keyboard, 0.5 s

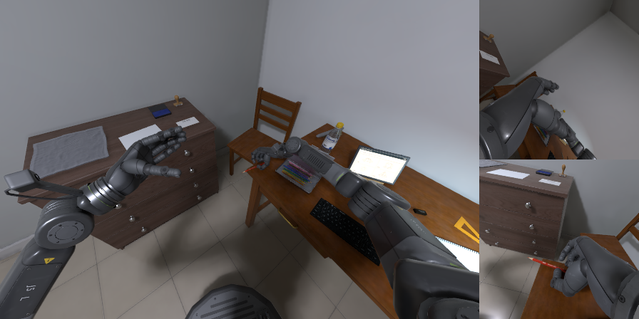R 103 581 507, -40 88 -24, -51 0 86, 8, tips 18 30 106, 18 64 107, 6 44 75, -10 40 66, -22 39 59. L -123 241 248, 98 -15 16, 18 9 -98, 96, tips 15 12 123, 21 -106 124, 4 -106 125, -13 -107 122, -28 -104 102. Camera 591, 3 73 68, 100 -5 0

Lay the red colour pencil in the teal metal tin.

R> f13 s1
